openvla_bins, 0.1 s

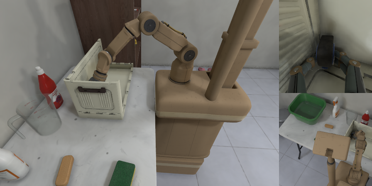R -232 41 668, -41 86 31, 91 35 24, 32, tips 0 -23 121, 10 24 123, -10 22 123. Camera 1266, 0 -76 -65

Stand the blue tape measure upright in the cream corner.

129 125 126 128 128 128 96 128 126 128 128 130 128 128 130 128
